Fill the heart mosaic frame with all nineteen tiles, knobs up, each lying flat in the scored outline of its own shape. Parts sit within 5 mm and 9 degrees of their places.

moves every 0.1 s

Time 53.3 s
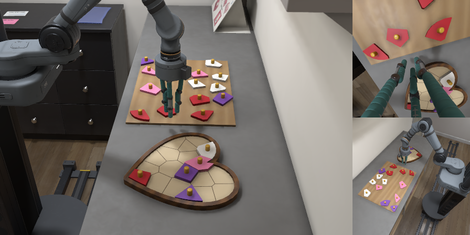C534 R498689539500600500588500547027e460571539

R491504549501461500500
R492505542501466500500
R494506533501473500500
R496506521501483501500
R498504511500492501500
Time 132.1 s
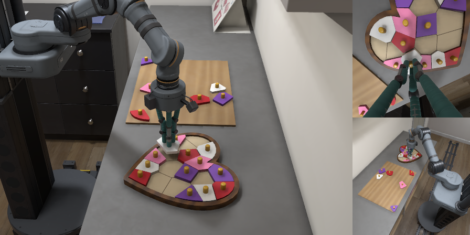C534 R497692496500600500507500400014e459591534

R499518500
R500513500
R500508500
R500505501
R500503500
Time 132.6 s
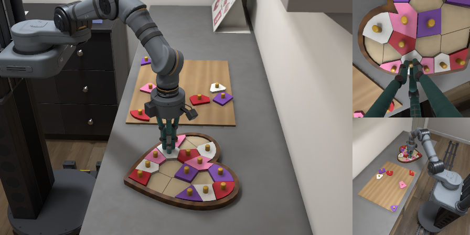C534 R496698497501600500507500400014e460595533

R500501500
hold
hold
R500500500500500500513
hold
hold
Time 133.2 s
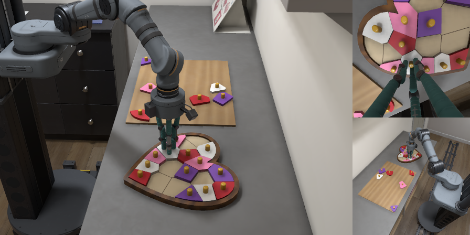C534 R496698497501600500507500400023e460595533

hold
hold
hold
R500498500
R500494500
R499490502500499500500
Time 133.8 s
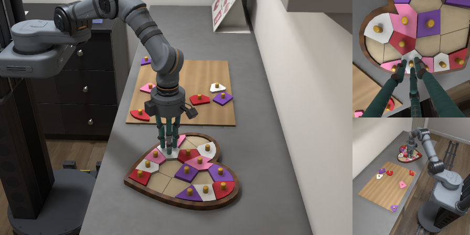C534 R496696497501600500507500400027e460594533

R499486505500498500500
R498484515500494500500
R496486528500488500500
R493489543500482500500
R491493555500477501500
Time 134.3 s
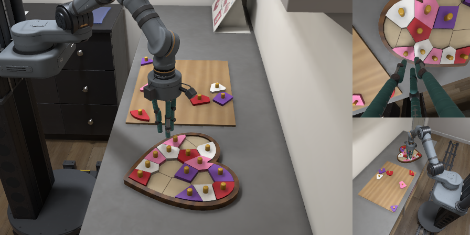C534 R494689511501600500529499404027e458584543

R490496562500474501500
R489498564500472501500
R489500565501472501500
R489500566501472501500
R489500565501472501500
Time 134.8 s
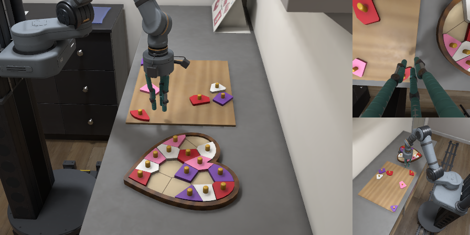C534 R488689547501600500574499432027e454573567

R489500566501472501500
R489500565500472500500
R489500565500472500500
R489500566501472501500
R490500565501472501500
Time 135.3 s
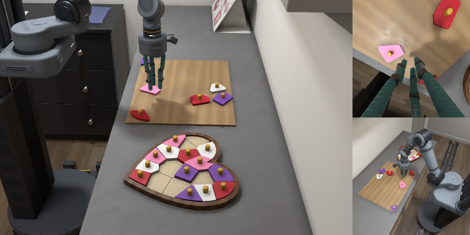C534 R482689579501600500597499475027e449567590

R490500565501472501500
R489500565501473500500
R489500565501473500500
R489500565500472500500
R490500565500472500500
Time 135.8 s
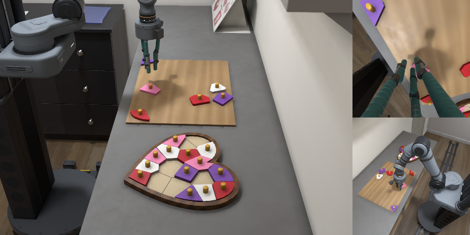C534 R475689619501600499594499533027e444565614

R490501565501472501500
R490503564501473501500
R490505563501473500500
R491506557501475500500
R493506547501480500500
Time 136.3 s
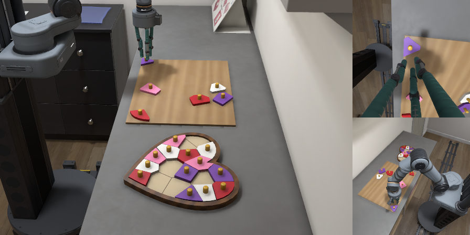C534 R469691652500600499567500574027e439569635

R495505533501486500500
R498504519501492500500
R499503508501497500500
R500501502
R500500500501500500500
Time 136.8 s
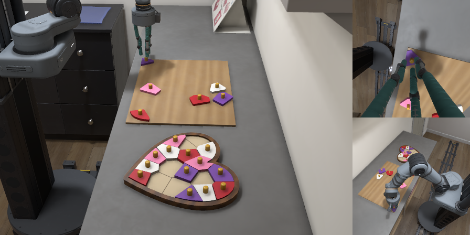C534 R468693660500600500559500581027e438571642

hold
hold
R501505501
R502510501501500500500
R502514501
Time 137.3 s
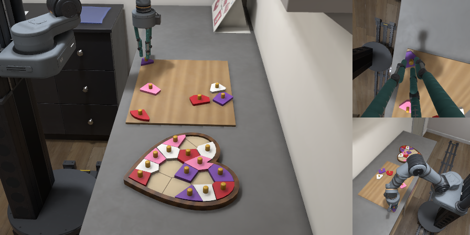C534 R468696660500600501559499581027e439573642

R501514500501500500481
R500509500
R499505500
hold
R500501500
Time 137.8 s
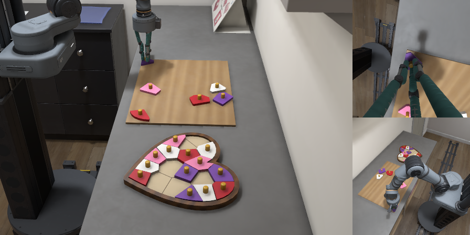C534 R468699660500600502559498581014e442575643

hold
hold
R500495500
R500489499
R501483496500501500500
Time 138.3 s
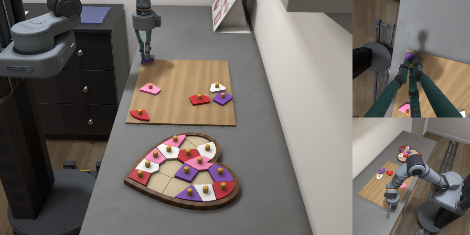C534 R468696660500600502559498581014e441574642

R502480491499504500500
R505480480499510500500
R509483467500515501500
R513488454500521501500
R515493444500525501500
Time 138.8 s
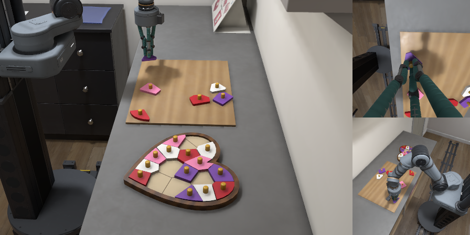C534 R473687643500600502578499562014e439567631

R516497440500527500500
R516500438499528500500
R516501438499529501500
R517500438499529500500
R517500438499528500500
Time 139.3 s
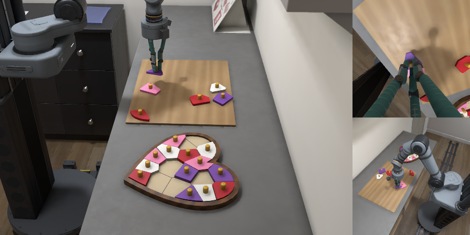C534 R483687609501600502599499512014e446566610

R516500438499528500500
R516500438499528500500
R516500438499528500500
R517501438499528500500
R517500438499528500500
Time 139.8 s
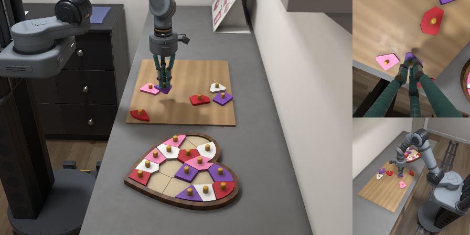C534 R492687575500600501591500460014e454569588

R517500438499528500500
R516500438499528500500
R516500438499528499500
R517500438499528499500
R517501438499528499500
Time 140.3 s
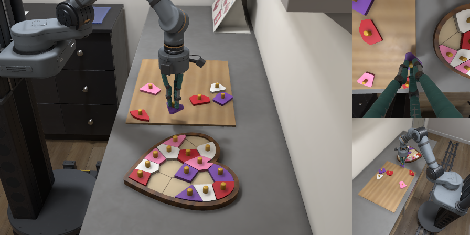C534 R501687540500600500557500418014e460577566

R517501438500528499500
R517502438500528499500
R516503441499526499500
R514506450499522499500
R511509461499518499500
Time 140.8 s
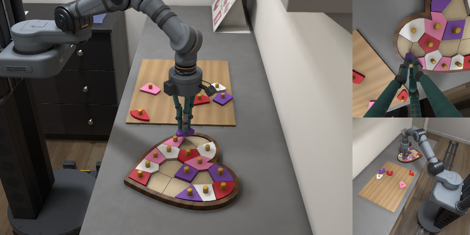C534 R510689510500600501513501401014e466591544

R508511476499511499500
R505511488499505499500
R503509496499502499500
R501506499
hold
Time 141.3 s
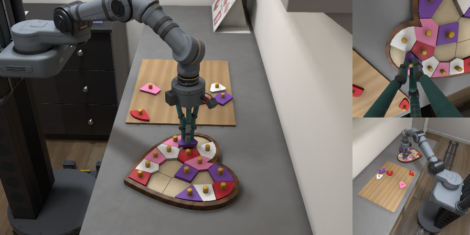C534 R511694505501600500505500400014e467598538

hold
hold
R500503501
R501506501
R501509500
R500509500
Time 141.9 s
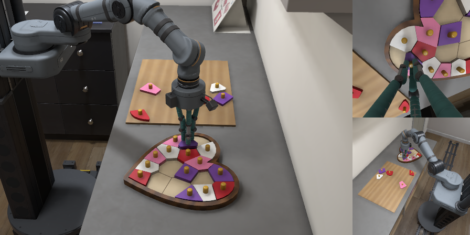C534 R512696505501600500505500400014e468600538

R500507499
R499505500
hold
hold
R500501500500501501513
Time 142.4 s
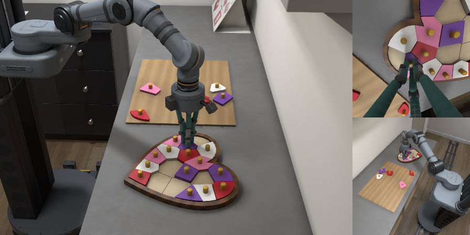C534 R511698505501600500505499400014e468601538

hold
R500501500500500500500
hold
R500499500
R500495500
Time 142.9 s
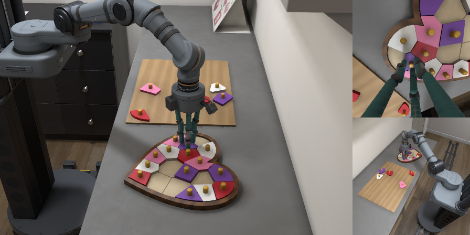C534 R511698505501600499504499400027e468601538

R500491500
R501487503500499500500
R504485507500496500500
R509485518500491500500
R514488528500485500500
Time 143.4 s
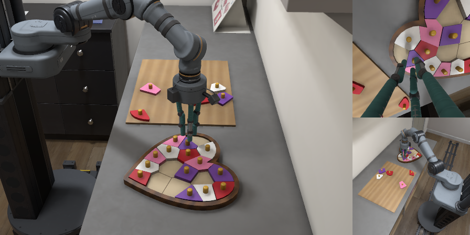C534 R513692508501600499511499401027e468597541

R519491540500480499500
R523494548500476499500
R525498552500474499500
R526500552500473499500
R526500553499472499500
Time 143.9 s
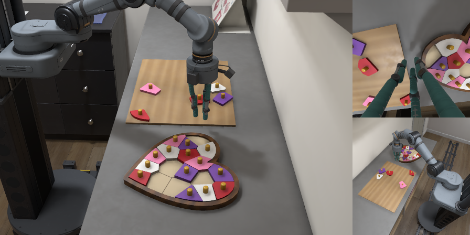C534 R525689534503600500554498416027e473593557

R525500553499473499500
R526501554500473499500
R526502552500473499500
R525504551499473498500
R524505549499475498500
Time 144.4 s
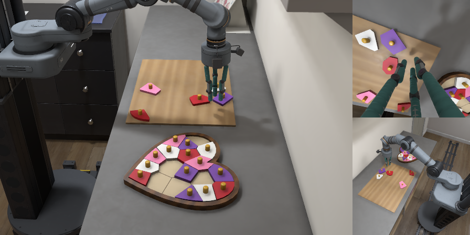C534 R538689561504600500586496449027e480598574

R521505543499479499500
R517506533500483499500
R511506520500489499500
R506504510500494499500
hold
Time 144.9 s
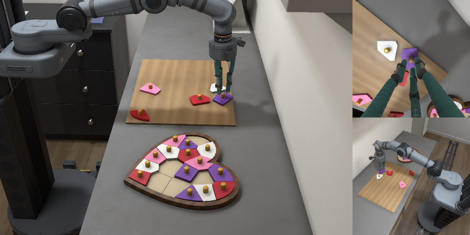C534 R546692579506600499598494480027e484607582

hold
hold
hold
R501505500501500499500
R501510499
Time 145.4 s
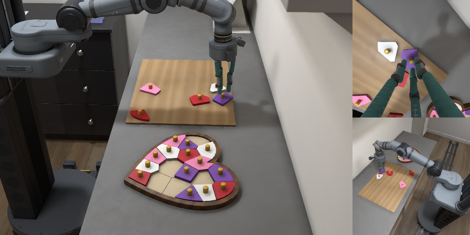C534 R546693580507600500598493481027e484607582

R501513499
R502513500500500500481
R501509501
R500505500
hold
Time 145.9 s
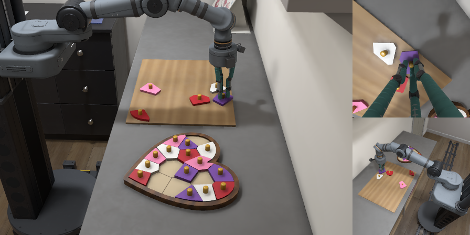C534 R547699579507600501598493480016e485611582

hold
hold
hold
R500496500
R500490500
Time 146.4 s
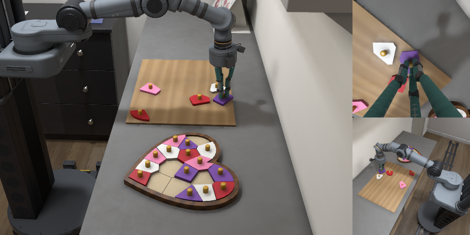C534 R547698579507600501598493480014e485610582

R499483497
R496480492
R490480481500499500500
R484484470500498500500
R478489458500497501500
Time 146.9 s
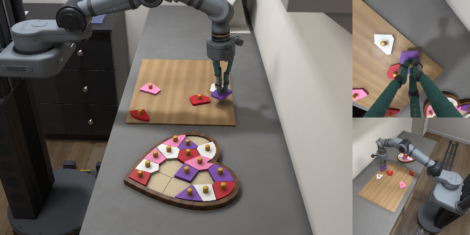C534 R544689574508600500598493482014e481599577

R474493450500496501500
R472497446500496501500
R470499445500496501500
R471500445500496501500
R471500444500496501500
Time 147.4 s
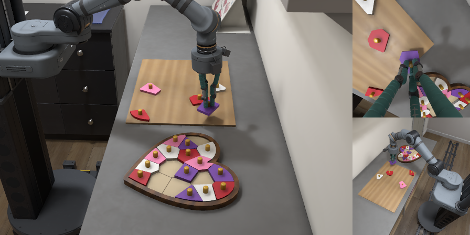C534 R528687542507600501599493490014e473589559

R471500444500496501500
R471500444499496501500
R471499444499496501500
R471499444500496501500
R472500444500496501500
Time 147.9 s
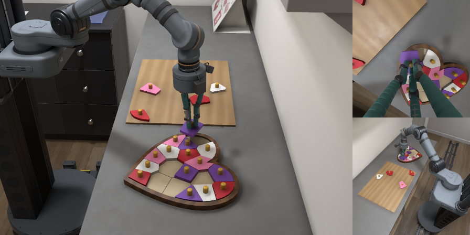C534 R514687514505600501600495497014e465588539

R472501444499496501500
R472501445499496500500
R471500445500496500500
R471501445500496500500
R473504447499496500500
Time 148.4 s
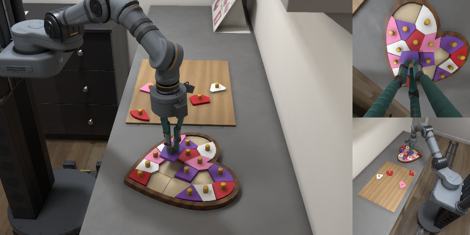C534 R497687480504600501600496506014e455593519

R478506455499497500500
R483508465499498500500
R489511478499498500500
R495512489
R499509496
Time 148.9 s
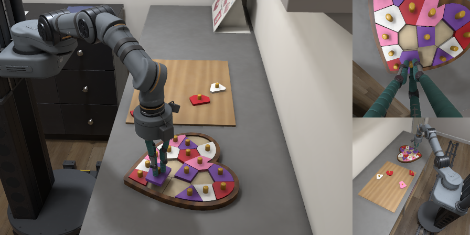C534 R489692463504600500599496510014e450602507

R500506499
hold
hold
hold
hold
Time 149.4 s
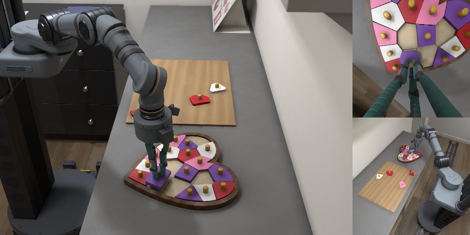C534 R489694463504600500599496510014e450603507

R501502500501501501500
R501505500502502501500
R501508500
R501509500
R500507500500499500500
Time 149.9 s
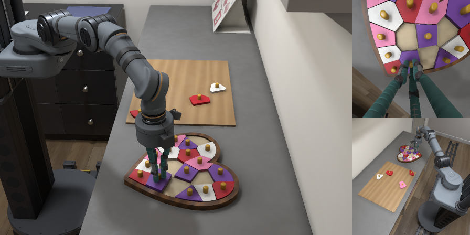C534 R490697463503600502600497508014e451607505

R499505500500498500500
hold
R500501500500499500500
R500500500
hold
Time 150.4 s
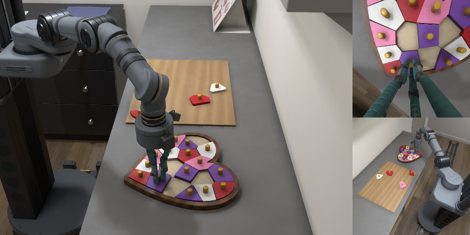C534 R489698463503600502599497511014e451608505

R500500500500500500513
hold
hold
hold
hold
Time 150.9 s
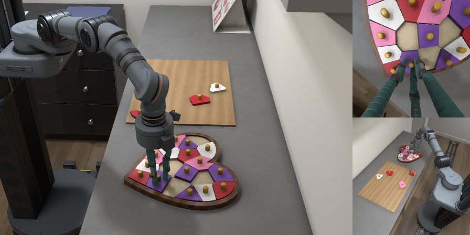C534 R489698463503600502599497511027e451608505

R500496500
R500492500
R499488503500501500500
R498485509500502500500
R496485521500503500500
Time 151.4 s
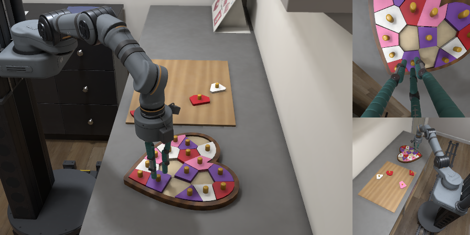C534 R489693465503600502600497509027e451603507

R493487534500505500500
R490490548500508501500
R488494557500510501500
R486498562500511502500
R485499563501511502500
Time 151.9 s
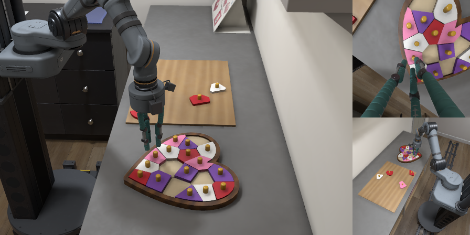C534 R482689494503600500600497492027e449581527

R486500564501510502500
R486501564501511502500
R486501565501511502500
R486502564501510502500e498486544
R486503562501510502500e498490543
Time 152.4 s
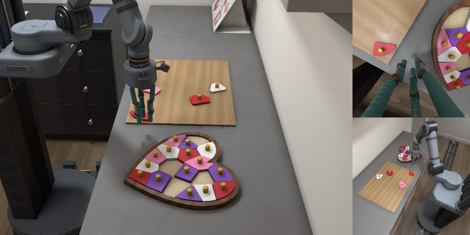C534 R475689528502600500596498472027e447569551

R486505559501510502500
R489506550501509501500
R491506539500507501500
R494505525500504501500
R497504513501502501500
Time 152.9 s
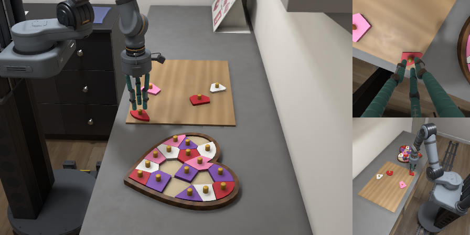C534 R470692550501600499591499459027e447566567

R499502505
hold
hold
R501505500
R501511500
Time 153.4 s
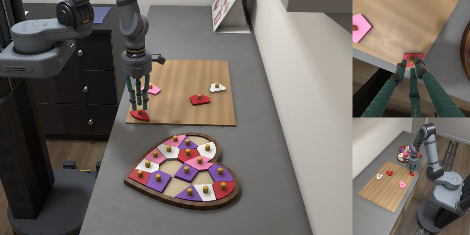C534 R470694551501600500591500459027e448567567

R501515501
R501515501500500500481
R500510500
R500505500
hold
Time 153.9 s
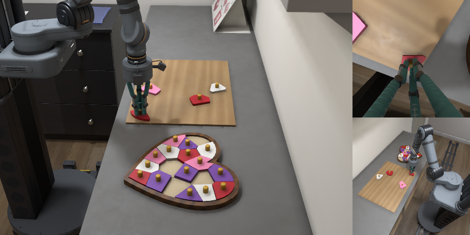C534 R470699551500600500591500459015e451571564

hold
hold
hold
R499495500
R499489500
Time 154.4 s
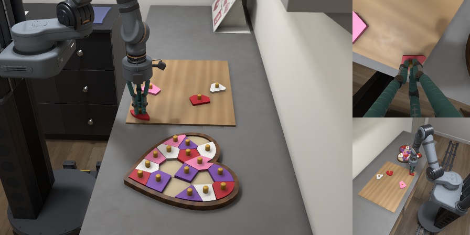C534 R470698551500600500591500459014e451571565

R501483498500498500500
R504479497500493500500
R509480494500484500500
R513484490500475500500
R518489485500465500500
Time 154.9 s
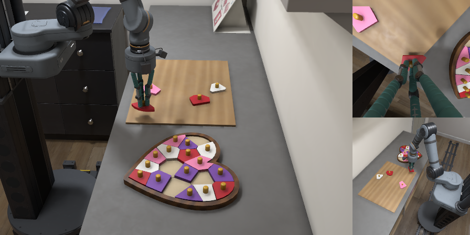C534 R473689548501600500598499481014e447565567

R522493482500458500500
R524497481500455500500
R524499481500453499500
R525500481500452499500
R524500480500452499500
